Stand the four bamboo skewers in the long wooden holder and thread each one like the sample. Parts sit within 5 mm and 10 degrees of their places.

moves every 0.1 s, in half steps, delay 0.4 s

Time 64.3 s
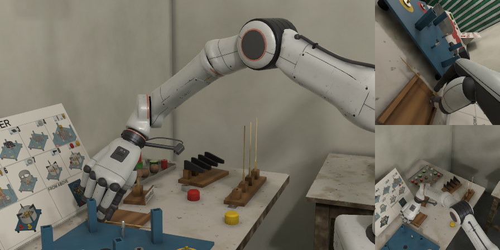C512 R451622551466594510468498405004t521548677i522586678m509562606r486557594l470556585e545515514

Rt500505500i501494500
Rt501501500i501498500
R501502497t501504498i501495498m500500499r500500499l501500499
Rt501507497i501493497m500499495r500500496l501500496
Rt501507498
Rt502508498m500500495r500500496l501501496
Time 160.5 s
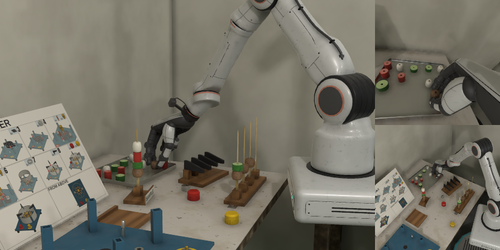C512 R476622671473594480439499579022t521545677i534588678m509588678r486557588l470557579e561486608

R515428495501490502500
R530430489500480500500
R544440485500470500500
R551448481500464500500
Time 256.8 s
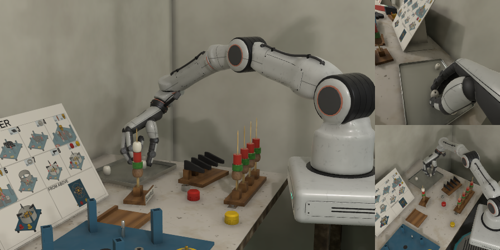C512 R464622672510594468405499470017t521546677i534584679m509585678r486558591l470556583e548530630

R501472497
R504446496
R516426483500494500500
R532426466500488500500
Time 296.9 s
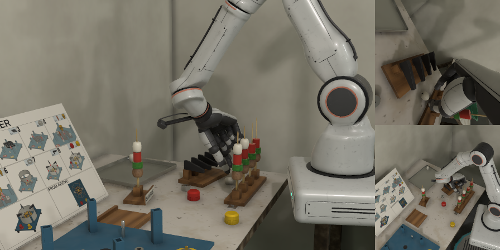C512 R534614632542590489527499596017t521539677i523593678m507562606r486557594l470556584e560474580

R504512503501502502500i500501500
R506524504
R506528504498502501500
R503522501
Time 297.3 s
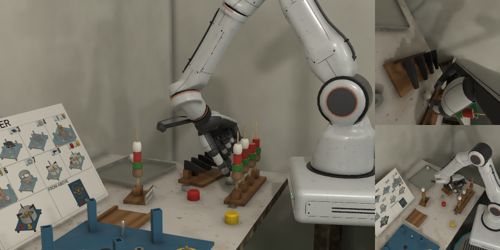C512 R534616632543590488528500596017t521539677i525592678m507562606r486557594l470556584e559474580

R502520499m499500500
R500518500i501500500
hold
R502502499m499500499
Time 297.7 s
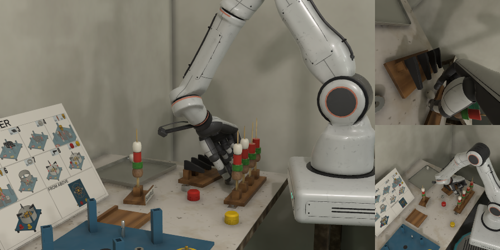C512 R534620632542590487530500596017t521539677i525593678m506562606r486557594l470556584e556476582

hold
Rt500507499i500499500m499500500
Rm499499500
Rm498499500
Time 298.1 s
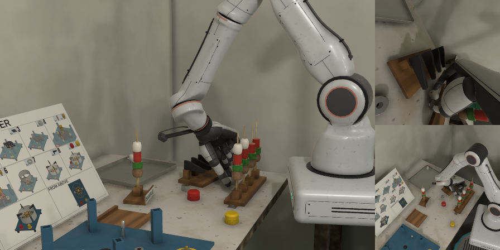C512 R534624632542590487529500596017t521539677i526592678m505562606r486557594l470556584e554478583

Rt500504500i501499500
hold
Rt500503500i501504500
Rt500503500m498500500
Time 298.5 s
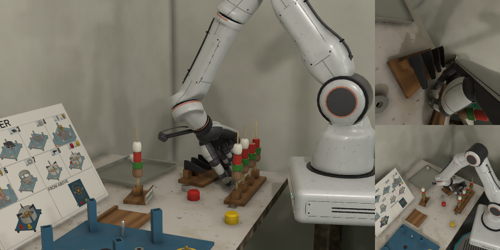C512 R534624632542590487529500596011t521545676i527592678m505562606r486557594l470556584e554478583

Rt500504500i499506500m500501500
R500500500i497507501m501500500
Rt499504500i496507501m502500500
Rt499504500i496505500m502500500
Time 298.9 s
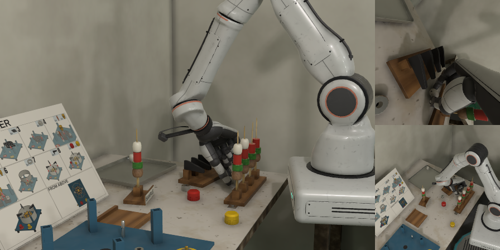C512 R534623632542590487529500596007t522548676i528591678m503562605r486557594l470556584e554478583

Ri497503500m502500500
Rt500504500i497502500m502500500
Ri498502500
Rt501503500
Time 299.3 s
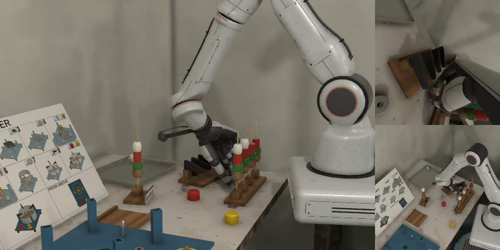C512 R534624632542590487529500596006t521553677i526599678m505562605r486557594l470556584e554478583

Rt500503500m501500500
Rt500501499i499497499m501500499r500500499l500500499
Rt500499500i499499500m501500500r500499500l501500500
Rt500501500i499497500
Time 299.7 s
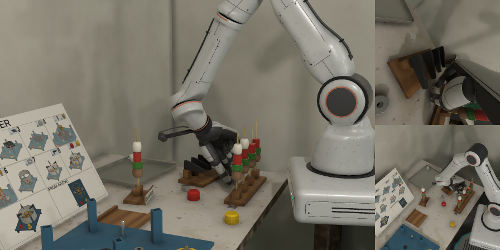C512 R534624632542590487529500596004t521557677i523602678m507561605r486557594l470556584e554478583

Rt500499500i500501500
Rt501502499i500498500m501501498r500501497l500500498
Rt500502499i500498500m501500496r500500496l500500496
Rm500500495r500500496
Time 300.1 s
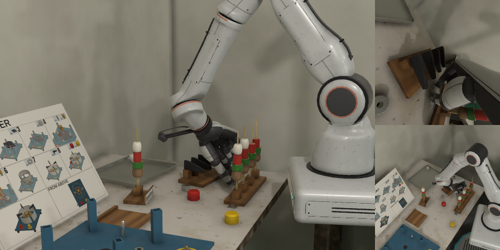C512 R534624632542590487529500596003t521558676i522602678m508561605r486557593l470556584e554478583

Rm500500496r500501496l500501497
Rm500501497l500501497
Rm500501497r500501498
Rr499501498
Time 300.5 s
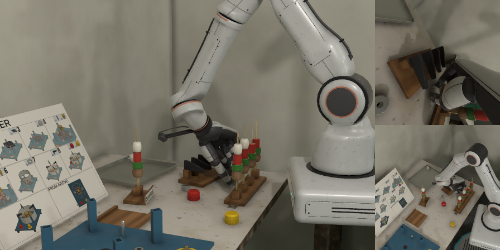C512 R534624632542590487529500596002t522559676i522601678m509562602r486557590l470556582e554478583

hold
hold
R503498501
hold
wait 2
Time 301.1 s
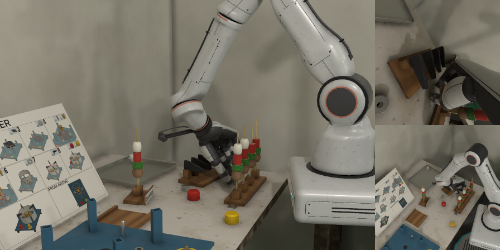C512 R534624632542590487529500596002t521559676i522601678m509563597r486558586l469557578e554478583

R500486500
R500472500
R502466499
R502466499
R502468499
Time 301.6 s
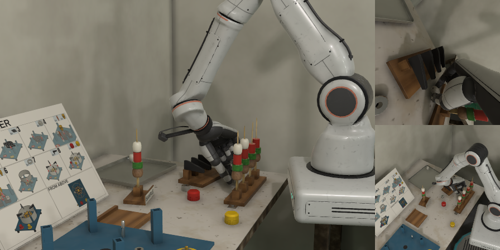C512 R534623632542590487529500596002t521559676i522601678m509563597r485558586l469557578e554478583

R503470501
R503484501
hold
R502500499
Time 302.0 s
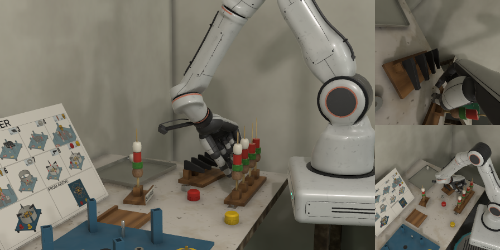C512 R534617632541590487529501596002t521559676i522601678m509563597r485558586l469557578e558475581

hold
R502494499
R500472500
R499448503501498502500
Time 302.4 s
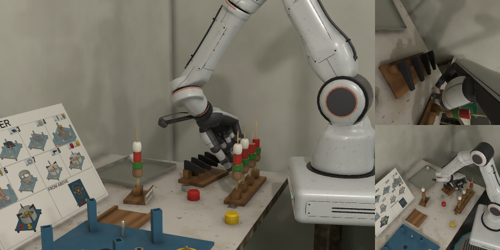C512 R534613633541590487529501596002t521559676i522601678m509563597r485558586l469557578e561473580

R497436513503494510500
R499442521507490519500
R496456527509488527500
R491472527509484531500
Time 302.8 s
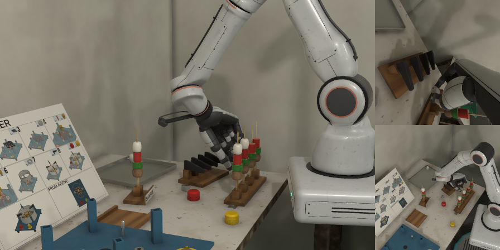C512 R535611632542590487529500596002t521559676i522601678m509563597r485558586l469557578e562472579

R488484529508482534500
R488488533506482535500
R486488538504482534500
R483488542502480535500
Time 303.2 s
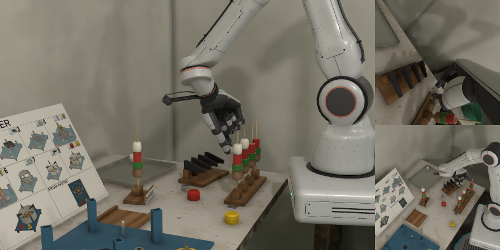C512 R533600637530595493523500597002t521559676i522601678m509563597r485558586l469557578e576466574

R487488545502480535500
R492486547501478533500
R496484545501478533500
R499482538498478532500i500498499
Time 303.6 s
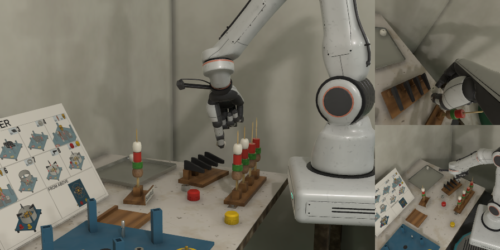C512 R529597645507600500509500600002t521559676i522601678m509563597r485558586l469557578e589463569

R503478532498478532500
R505472529498478532500
R512470519494478532500
R515468513491478531500
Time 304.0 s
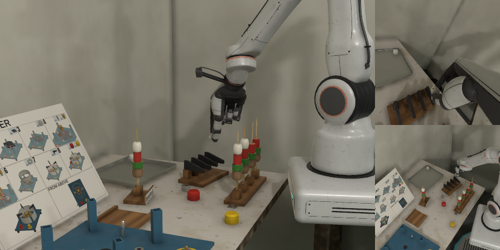C512 R525595654483598499493500600002t521559676i522601678m509563597r485558586l469557578e594462567

R517468507490478530500
R517470503488476530500
R520472495486476530500
R522470491483476529500
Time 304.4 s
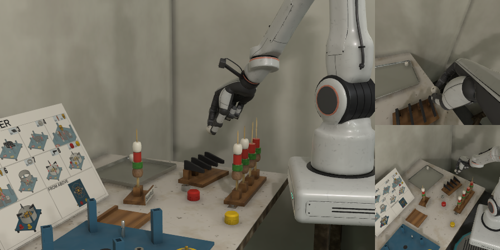C512 R524590660461592491476499597002t521559676i522600677m509563597r485558586l469557578e596462568

R529470486481476525500
R535472480480474523500
R543474474478474522500
R550476470477474521500
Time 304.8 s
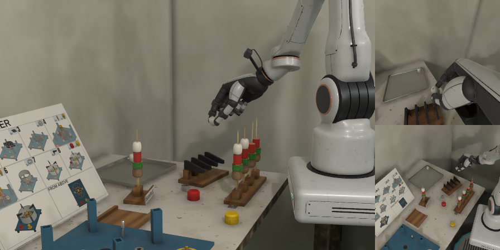C512 R527583659445580476459500591002t521558676i522600677m509563597r485558586l469557578e597463574

R562478467476472519500
R572480464477470516500
R579484461475470513500
R580490460477472512500
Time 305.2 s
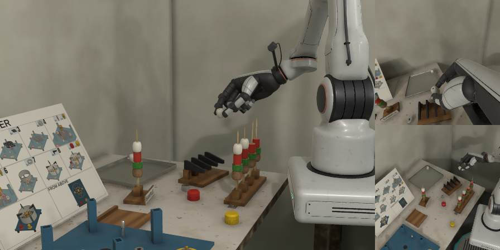C512 R534575654439566456443503582002t521558676i522600677m509563597r485558586l469557578e599465583

R567500469482478509500
R549506478487482504500
R523506488492490502500
R504504496
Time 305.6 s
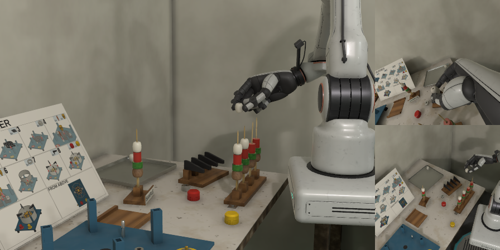C512 R549570645443550434427507568002t521558676i522600677m509563597r485558586l469557578e603468593

Rt501502499
R497500499500498500500
R497502499
R496508502t500502500
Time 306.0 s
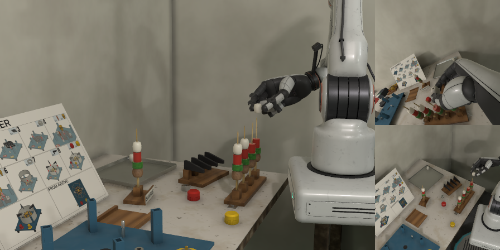C512 R561570639450541424419510558002t521558676i522600677m509563597r485558586l469557578e608471600

R495516503
R495518503
R497514499500502500500
hold
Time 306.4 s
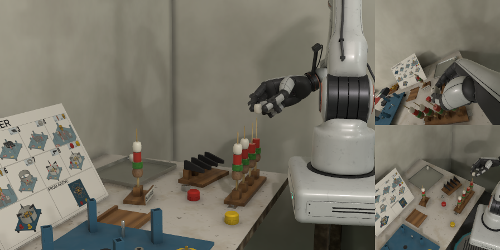C512 R561570639450540423419510558002t522559676i522600677m509563597r485558586l469557578e608472601

hold
R499500498502500499500
hold
hold
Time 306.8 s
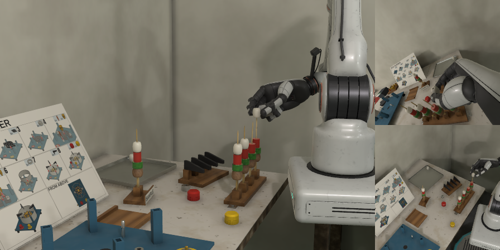C512 R560574640450540423419510558002t522559676i522600677m509563597r485558586l469557578e608473604

hold
hold
R497498499
R496498497
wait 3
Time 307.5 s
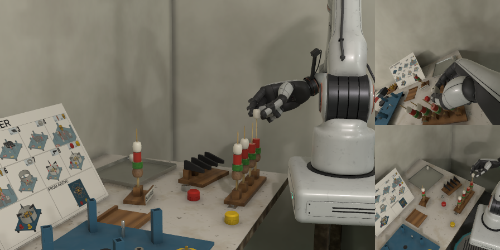C512 R560574640450541424419510558002t522559676i522600677m509563597r485558586l469557578e608473603

R499516498
R499534498
R499544498
R500546500
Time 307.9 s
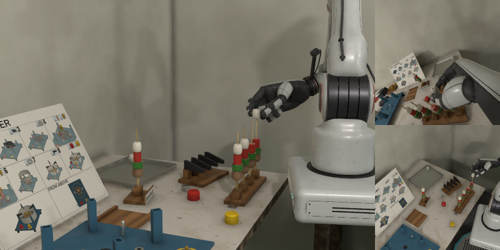C512 R560574639450541424419510558002t522559676i522600677m509563597r485558586l469557578e608473603

R500542500
R501538497
R500530496
R499520498
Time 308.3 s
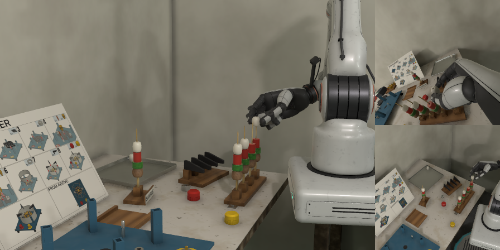C512 R560581639450540423419510558002t522559676i522600677m509563597r485558586l469557578e609475608

R499508498
R499502498
hold
hold
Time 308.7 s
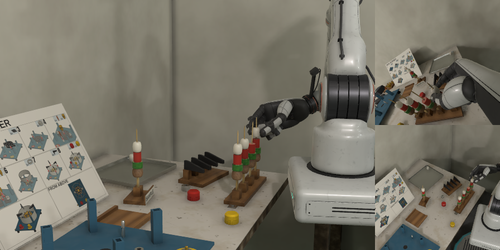C512 R560589639450540423419510558002t522559676i522600677m509563597r485558586l469557578e610480614

Ri500499500
R500500500t500501500
Rt500499500i500501500
Rt500498500i500501500
Rt500498500i500502500
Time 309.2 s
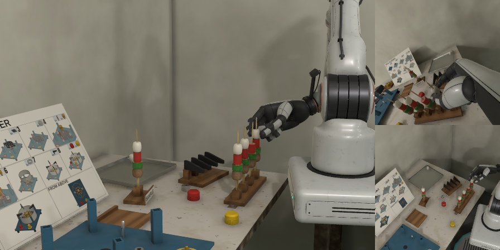C512 R560590640450541424419510558002t522559676i522600677m509563597r485558586l469557578e610480614

Rt500497500i500503500
Rt500490500i500507500m500500503r500499502l500499502
Rt500478500i500512500m500499505r500498504l500500502
Rt500475500m500499506r500499506l500500502
